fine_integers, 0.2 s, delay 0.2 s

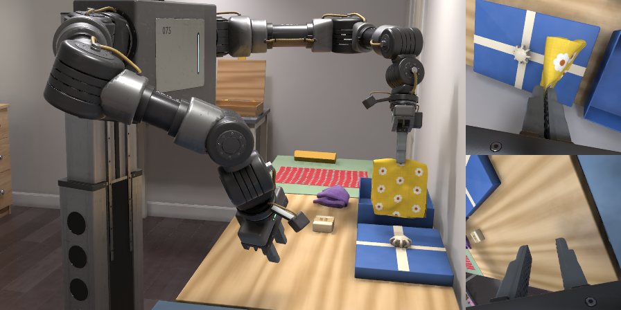R 513 -276 119, 0 64 -77, 0 -77 -64, 30. L 619 217 209, 9 -29 -95, -26 92 -31, 2. Base. Camera 957 -1305 523, -45 87 -20, 89 47 1
51331,-27579,11941,-24450,-11,-23,3022,61899,21719,20949,-4156,30296,-4756,231,0,0,0

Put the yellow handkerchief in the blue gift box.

51347,-27553,11938,-24450,-19,-24,3022,60289,27297,16187,-4334,30340,-4881,205,-1,0,0
